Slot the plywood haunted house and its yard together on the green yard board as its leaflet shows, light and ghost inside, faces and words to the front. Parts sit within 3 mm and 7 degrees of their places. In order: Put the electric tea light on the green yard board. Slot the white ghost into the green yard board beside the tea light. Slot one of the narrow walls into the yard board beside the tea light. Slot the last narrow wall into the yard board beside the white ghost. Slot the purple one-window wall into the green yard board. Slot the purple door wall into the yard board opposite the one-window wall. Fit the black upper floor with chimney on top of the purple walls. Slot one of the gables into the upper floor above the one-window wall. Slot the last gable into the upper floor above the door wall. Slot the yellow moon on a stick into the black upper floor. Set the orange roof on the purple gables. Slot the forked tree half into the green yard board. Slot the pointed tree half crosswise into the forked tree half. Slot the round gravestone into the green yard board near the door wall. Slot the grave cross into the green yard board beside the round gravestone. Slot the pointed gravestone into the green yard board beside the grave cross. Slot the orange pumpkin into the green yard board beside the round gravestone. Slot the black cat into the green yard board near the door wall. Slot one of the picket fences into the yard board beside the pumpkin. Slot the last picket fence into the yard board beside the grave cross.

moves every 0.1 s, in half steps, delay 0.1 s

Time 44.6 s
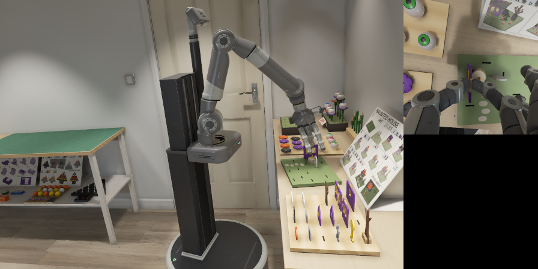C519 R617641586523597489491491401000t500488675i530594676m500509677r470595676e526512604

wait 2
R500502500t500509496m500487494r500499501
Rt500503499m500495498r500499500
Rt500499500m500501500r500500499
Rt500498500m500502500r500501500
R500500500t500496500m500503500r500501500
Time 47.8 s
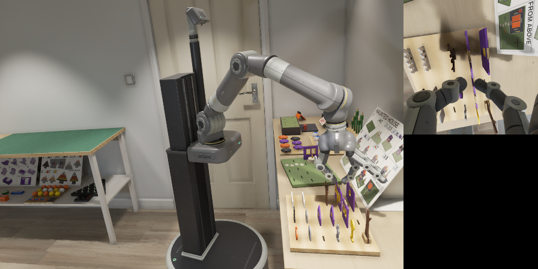C519 R602631472508600500593492463012t500481676i530623659m500516678r470625657e541536553

R494522427496476500500
R498536456496486499500
R498526482
hold
hold
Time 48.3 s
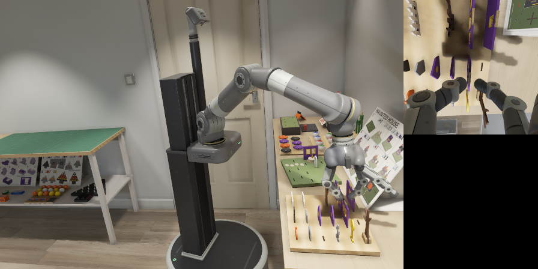C519 R600636458508600499597492478012t500481676i530623659m500516678r470625657e542548541

hold
hold
R500512500499500502500
R500524500
R502528501
R502522501
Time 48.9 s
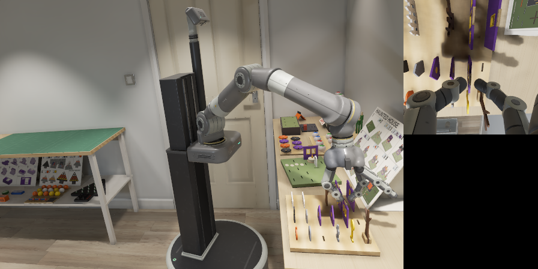C519 R600639458507600498597492478012t500481676i530623659m500516678r470625657e543549540

R500512500
hold
hold
hold
R500504500t500505500i500502498m500495500
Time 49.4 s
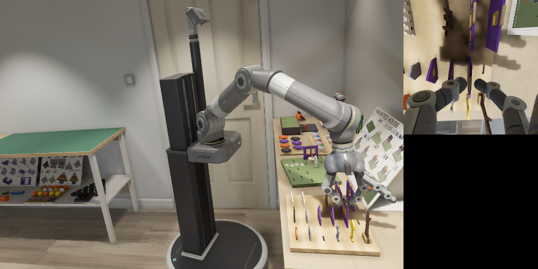C519 R600642458507600498597492478012t500481676i530623659m500516678r470625657e543549540

R500508500
Rm500494500
Rt500505500m500494500
Rt500505500m500495500
R500498500t500502499m500496498
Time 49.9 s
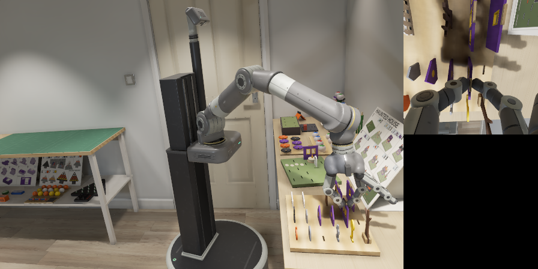C519 R600643458507600498597492478001t500486676i530622660m500510679r470625657e543549540

R500490500t500506497i500500499m500489494r500496504
R500480500t500510495i500496503m500481490r500493506
R500472500t500512494i500493506m500480490r500493506
R500466500t500512494i500493505r500492506
R500448500i500495503r500492506
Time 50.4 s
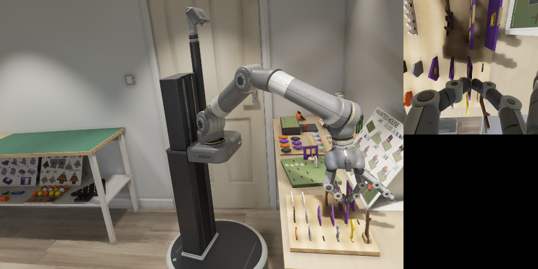C519 R600637458507600498597492478000t500488675i530613667m500509678r470617663e543548541

R501428503i500496503r500492506
R502412511500504500500i500493504m500480490r500492505
R502408527502510501500i500493504r500492505
R507436559502524501500i500496502r500492505
R514474591500536500500i500495502r500492505
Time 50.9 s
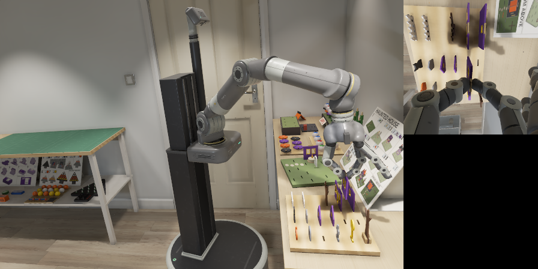C519 R601616465508600497595492469000t500488675i530604672m500509678r470605671e541539548

R515496609500542500500i500495503
R515502611502542501500i500494503r500497501
R514506608502542501500i500495503r500499500
R514506606502542501500
R515504609502542501500r500497501
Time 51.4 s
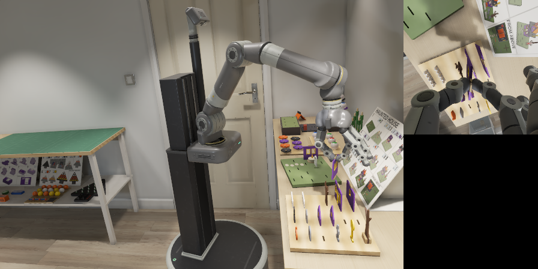C519 R606617495506600495574492434000t500488675i530597676m500509678r470599674e538524570

R515506609501542503500
R515506609499542502500i500500499r500496502
R515506609500542500500
R515506609502544501500
R516506607502544501500i500498501r500499500
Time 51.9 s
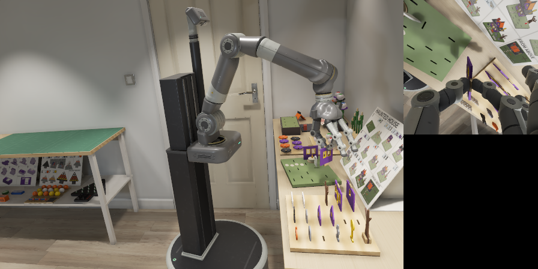C519 R610618525503600492541492409000t500488675i530596675m500509678r470595676e534516587

R515506609502542501500
R515506609500542500500
R516506607500542500500
R516514603502540501500
R510542579502530501500
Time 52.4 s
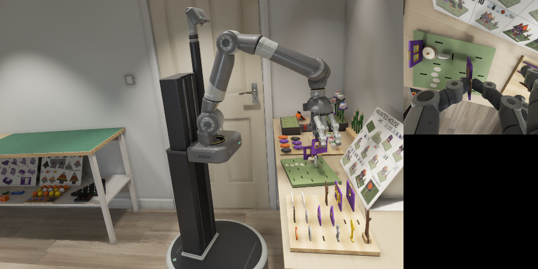C519 R614620552501600491506491401000t500488675i530594677m500509678r470594676e531514596

R506572550502520501500
R505578521e530512490
R500566504
R498540499501500498500
R500516500
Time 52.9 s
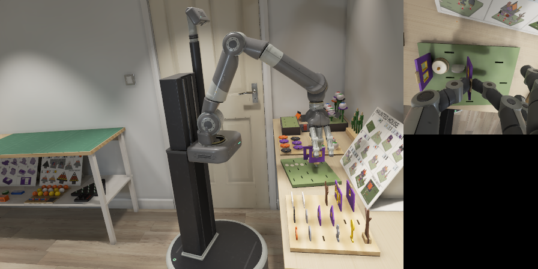C519 R616637561499600492493492401000t500488675i530594677m500509678r470595676e537516596

R500504500
hold
hold
hold
R500502500496500500500
R499506502491500501500
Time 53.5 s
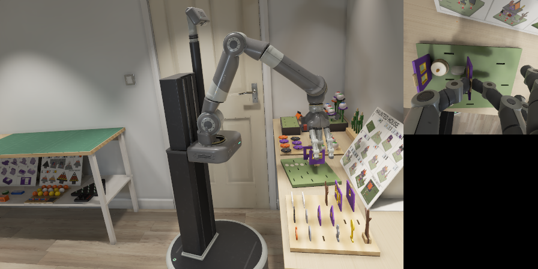C519 R616639561499600492493492401000t500488675i530594677m500509678r470595676e538517596

hold
R500504500
R501506498498500499500
R500508500
R499510502
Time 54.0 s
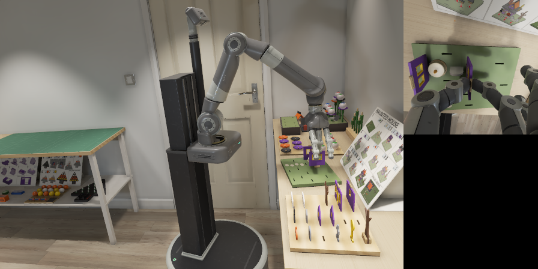C519 R616640561499599488493488401000t500488675i530594677m500509678r470595676e539517597

R500512500
R500512500
R500508500
hold
hold
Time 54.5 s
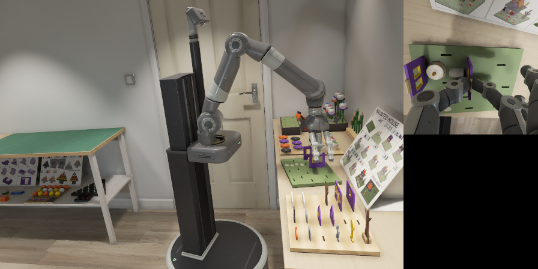C519 R616643561499599488493488401000t500488675i530594677m500509678r470595676e540517597

hold
R500502500t500506498m500490496
Rt500501500m500499500
Rt500498500m500501500
R500500500t500497500m500502500
R500498500t500496499m500503499
R500494500t500496500m500503500
R499480502i500504498m500504500r500504498
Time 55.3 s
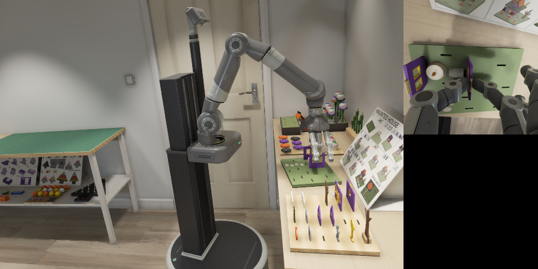C519 R616643561499599488493488401005t500484675i530594677m500512678r470595676e540517597

R499464502i500516491r500515492
R499454502i500520489m500503500r500520489
R501454503t500499501i500520488r500520488
R502472501i500515489r500515489
R500492500i500510492r500510492
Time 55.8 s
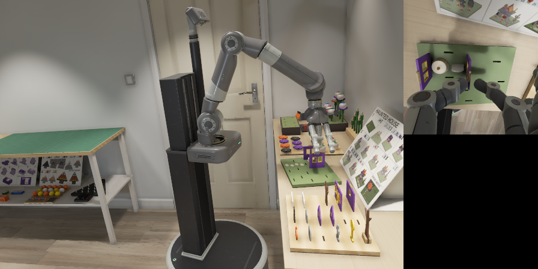C519 R616633562500599487493487401011t500482675i530616664m500516678r470616664e535515598

Rr500506494
Rr500504497
R500500494500504500500i500504496r500502498
R502498468502520501500t500504499i500501499m500495498r500500501
R502498441502536501500t500502500i500502498m500498500r500501500
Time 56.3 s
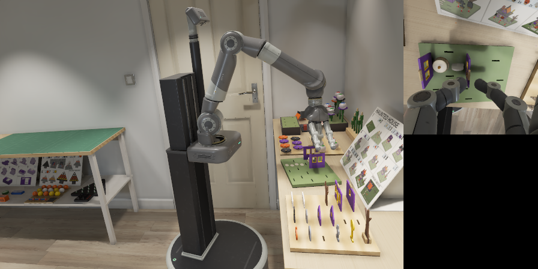C519 R616632561499599488492487401012t500481676i530623659m500517678r470624657e535515598

R502498417502550501500t500504498i500502498m500495498r500499501
R501498404501560498500t500499500i500503497m500502501r500501499
R503498398501564498500t500499500i500504496m500501501
R502496396501564498500r500503497
R502496396501564498500
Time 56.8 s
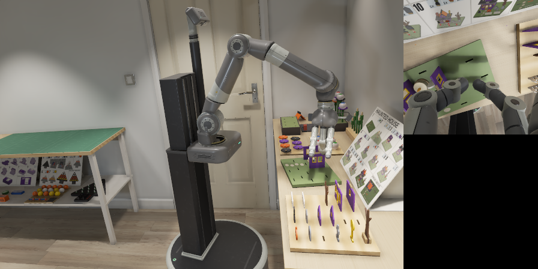C519 R616632539494599491446489416007t500484675i530622660m500514678r470622659e544520591

R501498397500562500500
R501498397500562500500
R503498398499564497500
R501496397499562497500
R501496397499562497500
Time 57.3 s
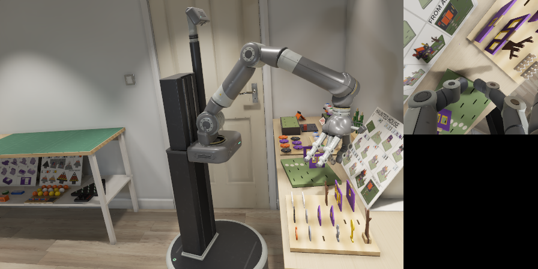C519 R616631511491600497407490463008t500483675i530622660m500515678r470622659e556531579

R501498397499562497500
R501504404499558497500
R500520427499544497500
R500536457499526497500
R500526483498512499500
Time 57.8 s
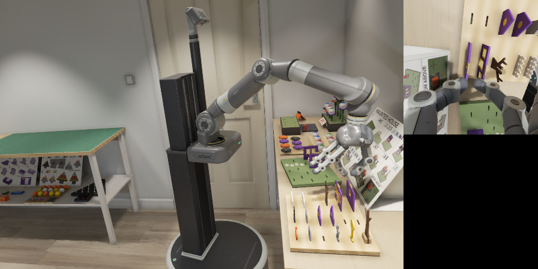C519 R616633484492600502402491519008t500483675i530622660m500515678r470622659e565549561

hold
hold
hold
R500512500
R499522502501498498500
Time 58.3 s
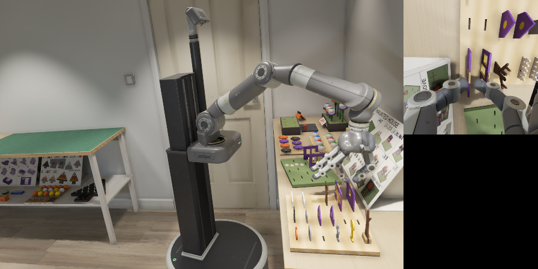C519 R616635483492600502403492522008t500483675i530622660m500515678r470622659e565550561

R499526502
R500522500
R500514500
hold
hold
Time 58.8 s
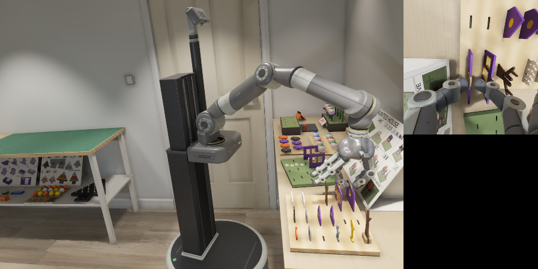C519 R616641483493600502403492521008t500483675i530622660m500515678r470622659e566551560

R500504500t500503501i500503497m500496500r500503497
R500508500t500504501m500495500
Rm500495500
Rt500505500m500495500r500503497
Rt500502499m500498499
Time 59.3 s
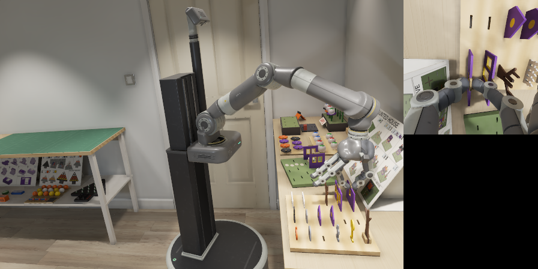C519 R616642483493600502403492521001t500486676i530621660m500511679r470621660e566551560

R500498500t500506497i500502498m500491496r500501499
R500490500t500510495i500498501m500484492r500498502
R500480500t500513494i500495504m500479490r500494505
R500472500i500493505m500480490r500492506
R500468504i500495504r500492506
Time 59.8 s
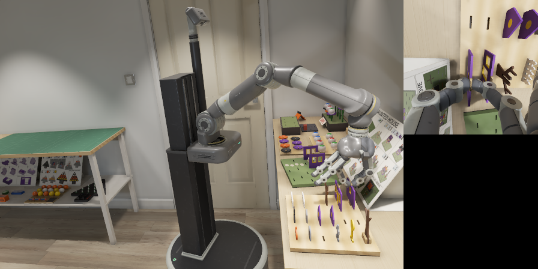C519 R616638483493600502403493521000t500488675i530612667m500509678r470616665e566550561

R501462524i500497502r500494504
R505460549500498500500r500494504
R508464578500496500500i500500499r500495503
R511472599499494502500i500501499r500494503e481444566
R512476608
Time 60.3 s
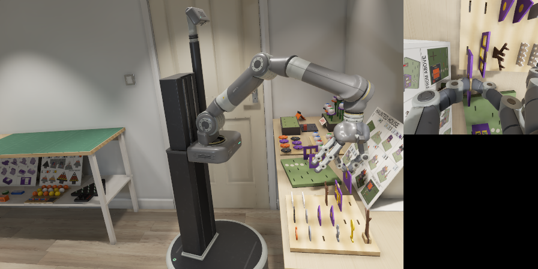C519 R618629499493600501402493519000t500488675i530604673m500509678r470606671e562538573

R511476609502496501500r500495503
R511474609502494501500r500493503
R512474608501494503500
R513476610501494503500
R511478609r500497502
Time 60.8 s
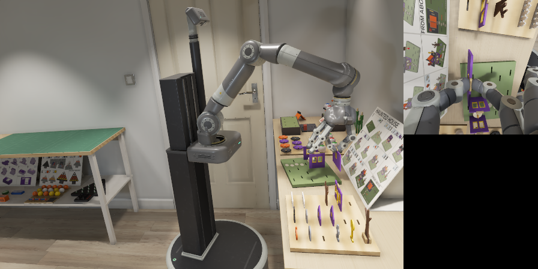C519 R622622529493600501401493514000t500488675i530603673m500509678r470597675e554526590

R512476608502496501500
R512476608502494501500
R512476608501494503500
R512478608501494503500
R511494603500494500500
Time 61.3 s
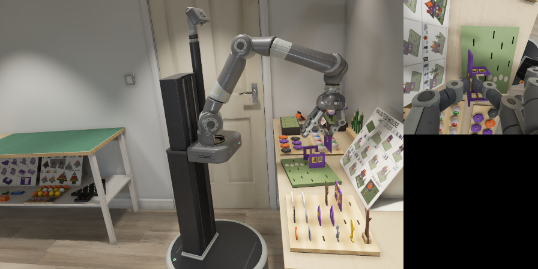C519 R625616559492600500401492509000t500488675i530603673m500509678r470595677e546520603

R511520594500496500500
R506560560502498501500
R504592523
R500590500502500501500
R499570497
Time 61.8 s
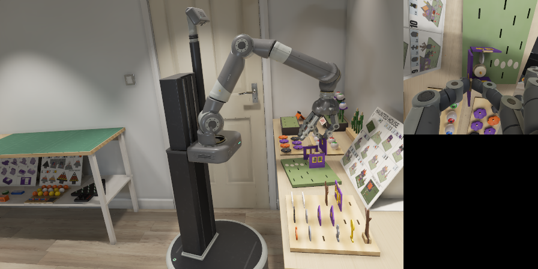C519 R627632573491600501401491507000t500488675i530603673m500509678r470595677e550522607

R498540499
R498518499
hold
R500502500
hold
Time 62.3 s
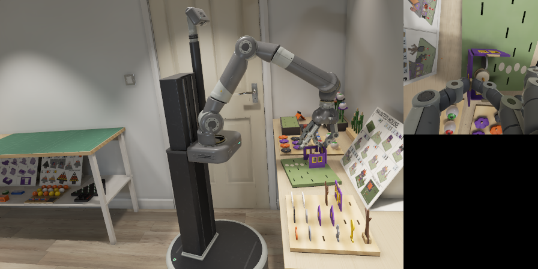C519 R627638573492600501401492507000t500488675i530603673m500509678r470595677e552523607

hold
hold
R496500500
R494502500499500502500
R496502500
hold
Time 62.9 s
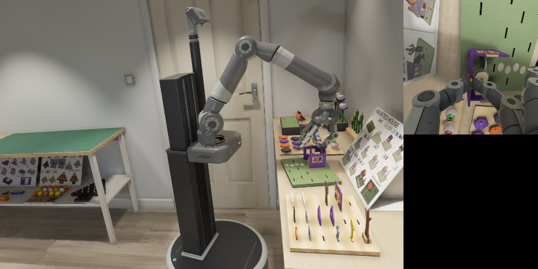C519 R626639573491600500401491507000t500488675i530603673m500509678r470595677e552523607

R500502500
R500504500
R500506500
R500508500
R498510499
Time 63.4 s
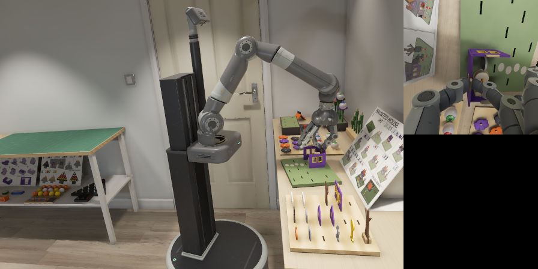C519 R626640573491600501401491507000t500488675i530603673m500509678r470595677e552523607

R498512499
R501510498
R501508498
R500504500
hold
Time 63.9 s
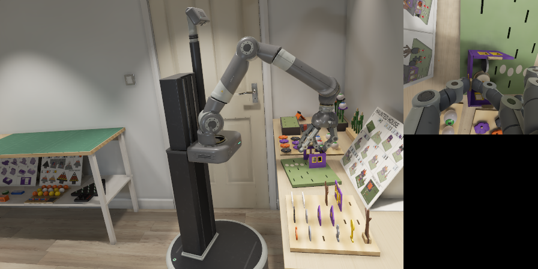C519 R626642573491600501401491507000t500488675i530603673m500509678r470595677e554524607

hold
Rt500509496i500504498m500485493r500500499
R500502500t500503499i500501499m500495498r500500499
Rt500499500i500500499m500501500r500501500
R500500500t500498500i500499501m500502500r500501500
R500498500t500496500i500496503m500503500
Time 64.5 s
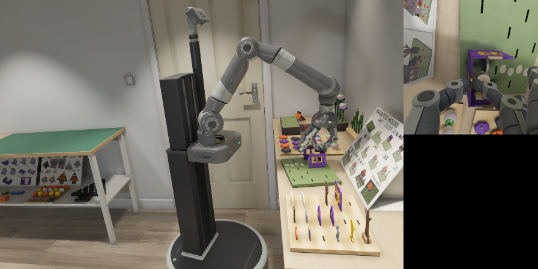C519 R626642573491600500401491507000t500487676i530604673m500510678r470595676e554524607

R500492500t500495500i500498502m500503500
R500476500t500495500i500510493m500505500r500514492
R500460496t500497500i500511493r500520488
R493458467502500501500i500517488r500520487
R487468435504502501500i500511492r500516489
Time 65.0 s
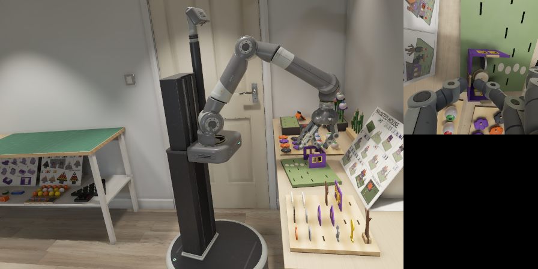C519 R626637573491600500401491507011t500482676i530607671m500516678r470606671e551523607

R482482409504504500500r500511491
R480492402504506500500i500506494r500507494
R478496401504506500500i500506495
R479496400503504499500r500505496
R477496399503504499500r500505496e509514450
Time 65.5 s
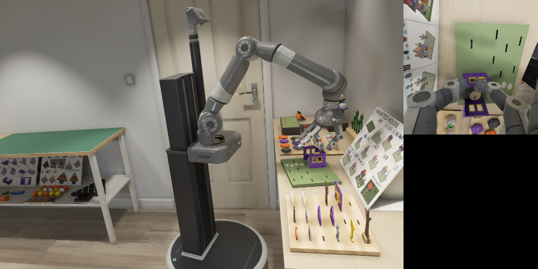C519 R621632550491600505401491510012t500481676i530619662m500517678r470619662e552524598

R479496400504506500500i500504497
R480496398503506499500r500503497
R479498400503506499500
R478498401503506497500
R479496400503504497500
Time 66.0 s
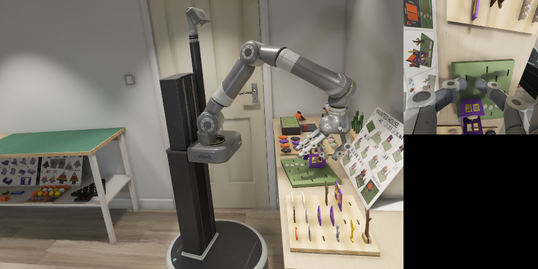C519 R615631522492599508401491515012t500481676i530624658m500517678r470624658e556529583

R479496400503504499500
R478496401503506499500
R478498401503506499500
R479502404503504499500
R485520430503504499500
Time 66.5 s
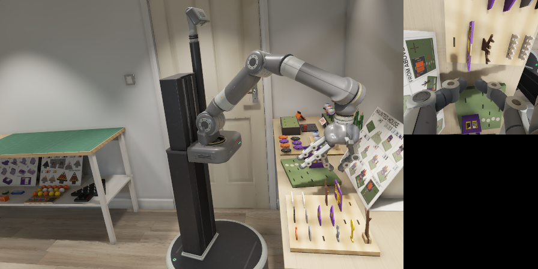C519 R608630492494599513402491519012t500481676i530624658m500517678r470625657e559543562

R490536460
R497526486
R501508498499500497500
hold
hold
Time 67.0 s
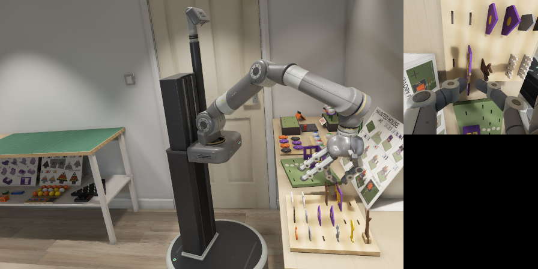C519 R606635484495599514402492521012t500481676i530624658m500517678r470625657e560547557

R499510502
R500522504
R500526504
R501524503
R499514502
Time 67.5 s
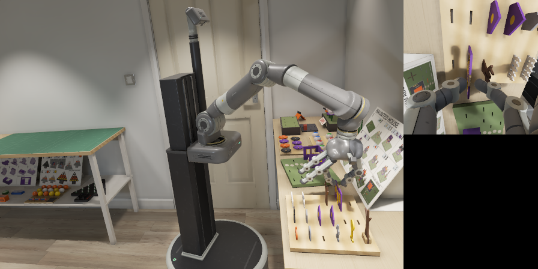C519 R606640485495599514402492521012t500481676i530624658m500517678r470625657e561548557

hold
hold
hold
hold
R500504500t500505500m500495500
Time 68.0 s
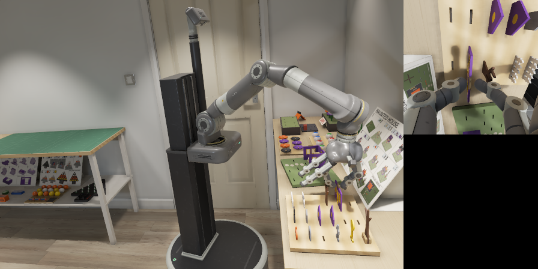C519 R606641485495599514402492521012t500481676i530624658m500517678r470625657e561548557

R500506500
R502506501m500495500
Rt500505500m500495500
Rt500505500m500495500
R500496500t500499500m500499500
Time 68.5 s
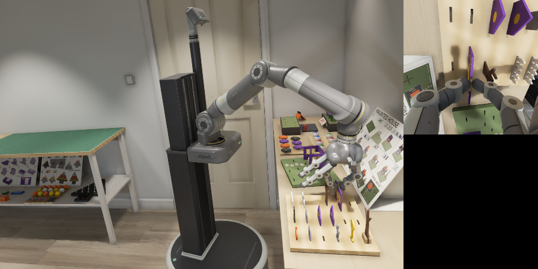C519 R607642485495599514402492521001t500487676i530624658m500511679r470625657e561548557

R499488502t500504498i500499500m500492496r500498502
R499480502t500509495i500496503m500484492r500493506
R500474500t500513494i500493506m500480490
R499470502i500493505r500492506
R498464521i500494504r500492506
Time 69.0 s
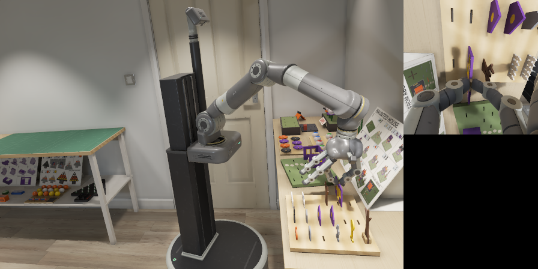C519 R607637485495599513402493521000t500488675i530615665m500509677r470619662e560547558

R499460547499498502500i500495504r500492506
R501462575499496502500i500492505r500492505
R499470596502496501500i500492505r500492505
R497476606502494501500i500495503r500492505e467438569
R498476609i500496502r500492505e461442566
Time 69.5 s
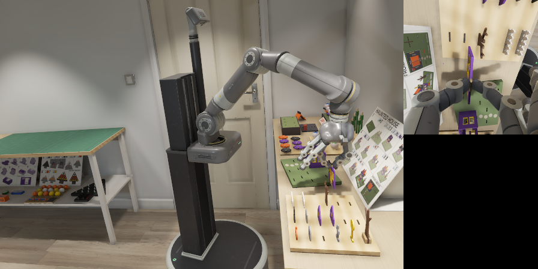C519 R606628503495599513402493518000t500488675i530605672m500509677r470607670e556535570

R498474609501494503500i500496502r500492505
R500476610501494503500
R500476610502494501500t500512495i500496502r500497501
R498476609502494501500
R499476607502494501500
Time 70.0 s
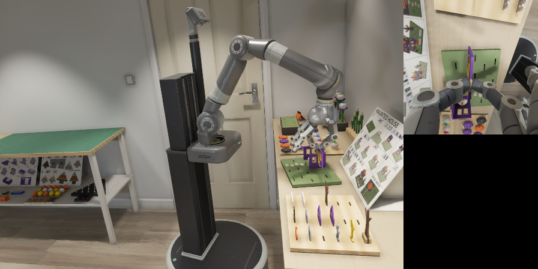C519 R606622533494599513401493513000t500488675i530600674m500509677r470598675e545521588

R501476608501494503500i500497501r500497501
R499474607501494503500
R499478607502496501500
R499496603502496501500i500498501
R500522592502494501500
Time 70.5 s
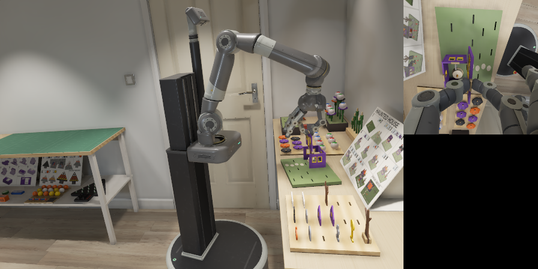C519 R606616563494599513401493508000t500488675i530596676m500509677r470595676e531514600

R501560558
R500590522
R500590504
R499570502500500500500
R499538502
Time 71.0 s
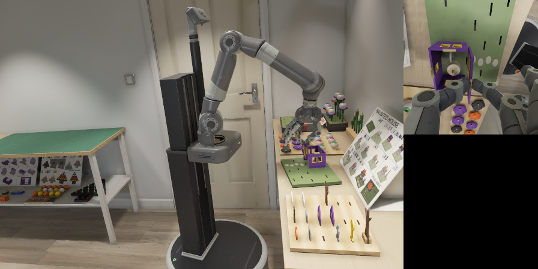C519 R607636574492599513401491506000t500488675i530595677m500509677r470595676e536515602

R500516500
hold
hold
R500500500
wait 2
R503502497
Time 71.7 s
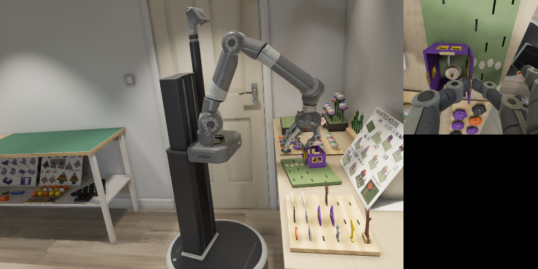C519 R607638574493599513400492506000t500488675i530595677m500509677r470595676e537516602

R508506497501500503500
hold
R502502501499500502500
R497502501
R500504500
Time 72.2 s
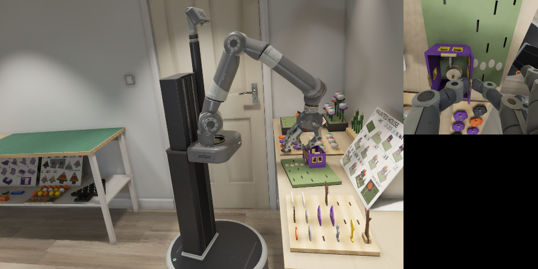C519 R607639574491599513401490506000t500488675i530595677m500509677r470595676e540517602

R500506500
R500508500
R500510500
R500512500
R498510499
